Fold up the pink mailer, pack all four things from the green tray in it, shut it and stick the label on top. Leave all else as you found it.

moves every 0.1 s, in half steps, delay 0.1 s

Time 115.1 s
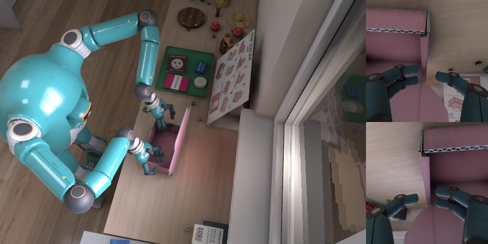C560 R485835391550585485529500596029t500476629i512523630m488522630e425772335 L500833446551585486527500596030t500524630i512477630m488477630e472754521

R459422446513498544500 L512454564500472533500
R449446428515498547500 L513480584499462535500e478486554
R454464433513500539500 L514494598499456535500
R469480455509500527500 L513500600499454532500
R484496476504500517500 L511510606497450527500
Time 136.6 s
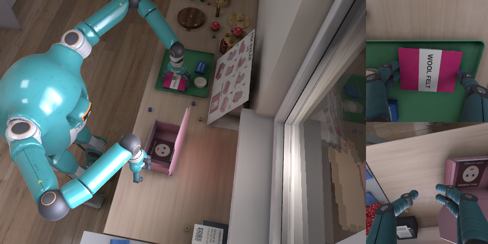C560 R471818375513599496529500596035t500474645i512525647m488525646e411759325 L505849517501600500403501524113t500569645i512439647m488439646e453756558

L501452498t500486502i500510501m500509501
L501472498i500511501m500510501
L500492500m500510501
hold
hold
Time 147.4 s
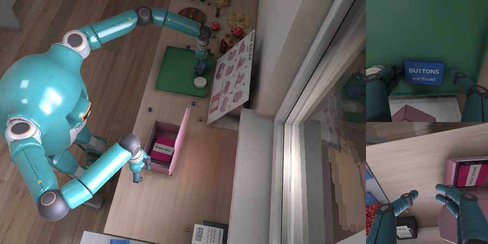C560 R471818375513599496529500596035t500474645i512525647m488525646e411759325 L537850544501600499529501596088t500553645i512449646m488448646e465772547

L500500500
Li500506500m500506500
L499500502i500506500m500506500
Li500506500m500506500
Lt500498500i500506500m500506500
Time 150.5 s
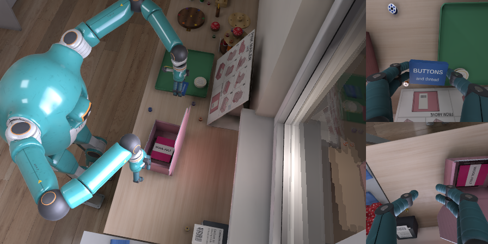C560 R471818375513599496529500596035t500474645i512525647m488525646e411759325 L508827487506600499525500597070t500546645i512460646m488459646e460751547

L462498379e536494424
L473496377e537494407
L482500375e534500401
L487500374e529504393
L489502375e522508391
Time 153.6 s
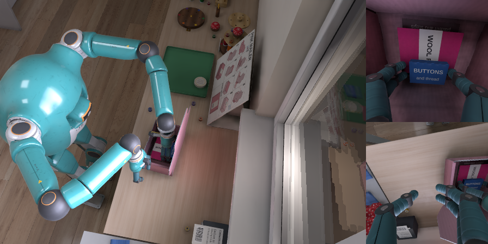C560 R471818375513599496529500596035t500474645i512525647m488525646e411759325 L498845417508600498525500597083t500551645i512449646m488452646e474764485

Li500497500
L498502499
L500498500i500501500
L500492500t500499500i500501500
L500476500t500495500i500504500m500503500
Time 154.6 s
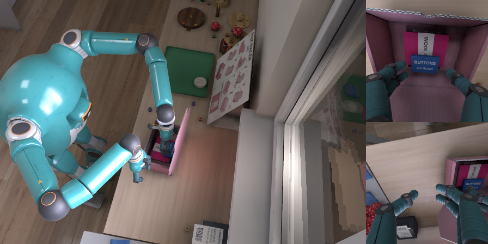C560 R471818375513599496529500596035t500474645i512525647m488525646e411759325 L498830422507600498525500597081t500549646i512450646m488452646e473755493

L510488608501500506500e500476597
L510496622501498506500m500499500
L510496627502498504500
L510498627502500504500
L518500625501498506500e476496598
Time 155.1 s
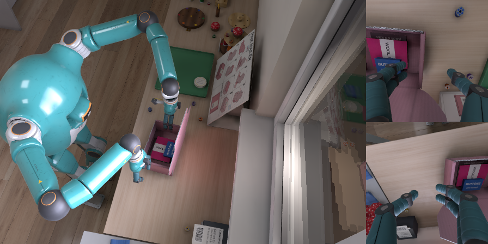C560 R471818375513599496529500596035t500474645i512525647m488525646e411759325 L500829455504600499524500597082t500550645i512451646m488451646e471751522

L527504623501496506500
L541508618502496504500
L555514612502494501500
L567516608502492501500e483512541
L572518604502492501500
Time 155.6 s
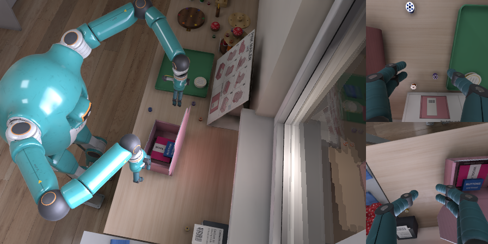C560 R471818375513599496529500596035t500474645i512525647m488525646e411759325 L510831483501600499520500598082t500550645i512451646m488451646e466753539

L574518603500492500500
L573522602501492498500
L571516597501492498500
L566516591501492498500e510524495
L550514571e510518492
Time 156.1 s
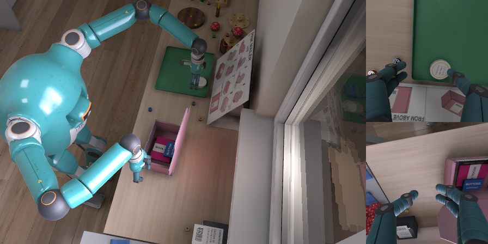C560 R471818375513599496529500596035t500474645i512525647m488525646e411758325 L530835511500600499513501599082t500550645i512451646m488451646e465760544

L532508546501498498500e507512493
L517502522
hold
hold
L501500498500498500500
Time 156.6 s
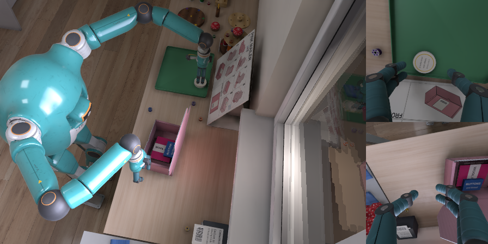C560 R471818375513599496529500596035t500474645i512525647m488525646e411759325 L536837520501600500511500599082t500550645i512451646m488451646e466763543

L500500500
L498504499t500499500i500501500m500501500
L500520496t500495500i500504500m500504500
L502538494t500499500i500501500m500501500
L502546494i500501500
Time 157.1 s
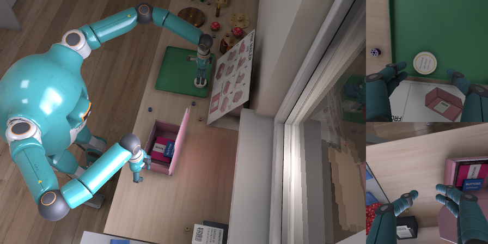C560 R471818375513599496529500596035t500474645i512525647m488525646e411759325 L536840519501600500510500599078t500548645i512453646m488453646e467764542

L500544496
L499540497
L500534500
L500520500
hold
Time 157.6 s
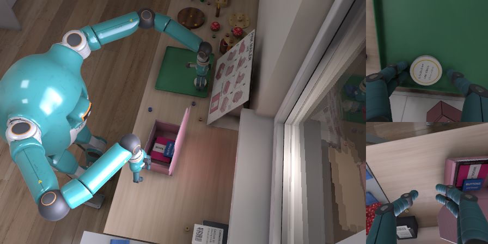C560 R471818375513599496529500596035t500474645i512525647m488525646e411759325 L536850518501600500510500599079t500549645i512453646m488453646e468770541

hold
Lt500497500i500505500m500505500
L500502500t500496500i500506500m500506500
hold
Lt500496500i500506500m500506500
L499500502i500505500m500505500
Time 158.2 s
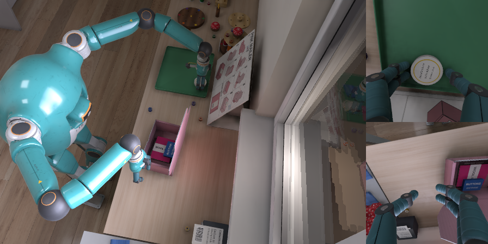C560 R471818375513599496529500596035t500474645i512525647m488525646e411759325 L536850518501600499510501599071t500546645i512457646m488457646e468770541

Lt500496500i500505500m500505500
Lt500495500i500505500m500505500
Lt500495500i500505500m500505500
Lt500495500i500505500m500505500
L500496500t500499500i500505500m500505500
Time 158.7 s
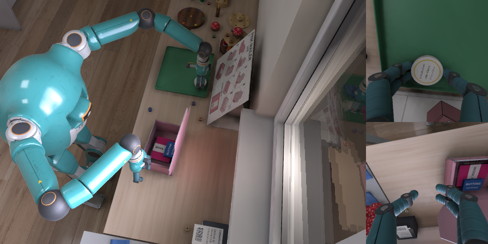C560 R471818375513599496529500596035t500474645i512525647m488525646e411759325 L536850518501600500510500599060t500540645i512463646m488463646e468770541

L500480500t500499500i500501500m500500501
L500460500t500494499i500503500m500502500
L500450500t500489498i500505499m500505499e496472502
L500454500t500487498i500507499m500508498e497476501
L501472498t500490499i500508499m500508499e498484499
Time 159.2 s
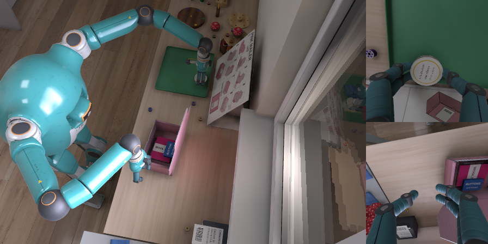C560 R471818375513599496529500596035t500474645i512525647m488525646e411759325 L536842518501600500510500599055t500537645i512465646m488465646e467766542

L500492500t500489499i500510499m500510499
hold
hold
L490486489500502500500
L477470473
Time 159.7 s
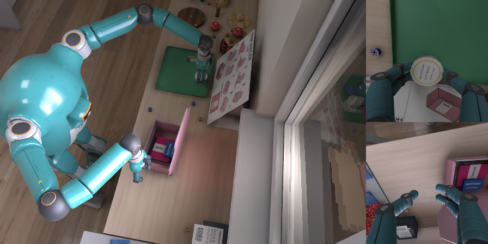C560 R471818375513599496529500596035t500474645i512525647m488525646e411759325 L536839518501600500510500599054t500537645i512466646m488466646e467764542

L458456450500504500500
L442452428502508501500
L431462411500510500500
L425476401500512500500e494468494
L424486395499512502500e504472479
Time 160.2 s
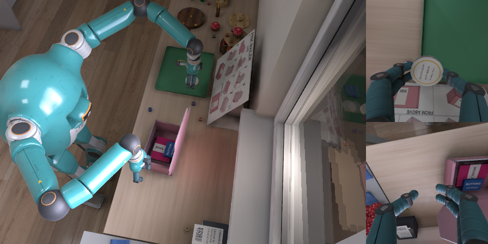C560 R471818375513599496529500596035t500474645i512525647m488525646e411759325 L521829500501600500517500599054t500537645i512466646m488466646e463756545

L423490393499512502500
L428494393499510502500
L433494392499510502500
L440496384e524484432
L447500382500504500500
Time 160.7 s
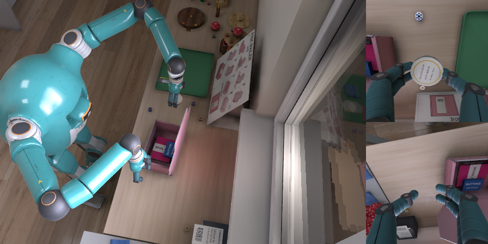C560 R471818375513599496529500596035t500474645i512525647m488525646e411759325 L502827471501600500527500596054t500537645i512466646m488466646e466751536

L452500380500502500500
L455500380
L456500378e515498398
L457502381e508500394
L461510393e502508402
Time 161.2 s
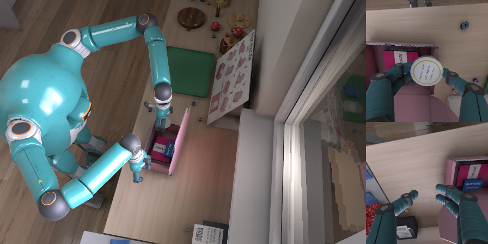C560 R471818375513599496529500596035t500474645i512525647m488525646e411759325 L489827438501600501528499596054t500537645i512466646m488466646e472750511

L468522411e500516417
L483546444e502526444
L495564473e506536468
L501560491e507536485
L501552498e504528493
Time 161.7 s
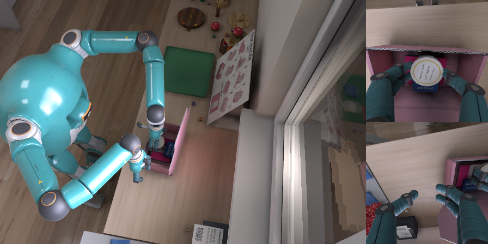C560 R471818375513599496529500596035t500474645i512525647m488525646e411759325 L484838421501600501528499596054t500537645i512466646m488466646e473755491

L500540500
L500530500
L499518502
hold
hold
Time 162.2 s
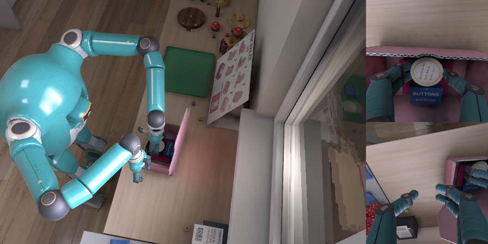C560 R471818375513599496529500596035t500474645i512525647m488525646e411759325 L484846421501600500528500596054t500537645i512466646m488466646e474761490

R505488503500484500500 Lt500494499i500504499m500504499
R510476506502466501500 Lt500501500i500501500m500501500
R515466510502452504500 Lt500502500i500498500m500498500
R519462512502444504500 L500500500t500502500i500497500m500497500
R518462513503440502500 Lt500503500i500496500m500496500
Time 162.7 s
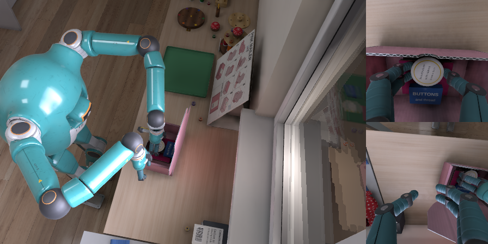C560 R474812377511599500502499600035t500474645i512525647m488525646e412758326 L484846421501600500528500596057t500539645i512465646m488465646e474761490

R518462513505440503500 Lt500504500i500493500m500493500
R519462512502440504500 L500496500i500493500m500493500
R522464509501440503500e522488521 L500492500t500501500i500493500m500493500
R530468509503440499500 L500474500i500498500m500497500
R536476506502442497500 L499454502m500500501
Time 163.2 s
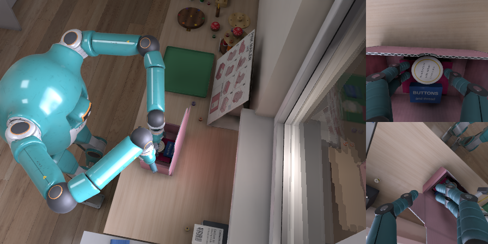C560 R479802380506600508448496585035t500474645i512525647m488525646e417757330 L484844421501600500528500596069t500543645i512457646m488457646e474760490

R547486501500442493500 L502428508499506502500i500501500e493456519
R556494497497444489500 L506412520497514501500i500501500m500502500
R554498496499450487500 L518412542496532500500m500501500
R544502497500460488500 L530424561496548500500
R527502498500478493500 L538428571496556500500
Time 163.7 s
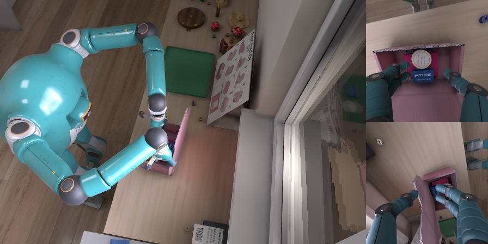C560 R492800380508599511413501550035t500474645i512525647m488525646e425758337 L487824428501600497544502590067t500543645i512458646m488458647e473750499

R510500499 L539432574494558498500
L537434576494560498500e486484579
R500500500498500499500 L537436573494560498500e483484568
L538440564494560498500
R500500500 L540450553495558497500
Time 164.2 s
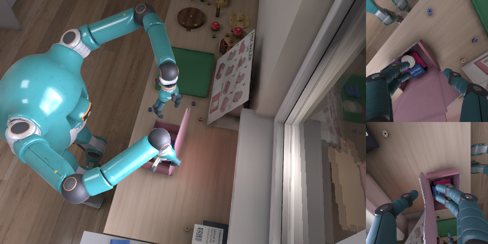C560 R495800380509599511410503544035t500474645i512525647m488525646e426759338 L496806448500600491584505553068t500543645i512458646m488458647e470746520

L545464533496558495500
L548476514497558493500
L549490493495558492500e508508479
L551498483495558490500
L548500480496552491500
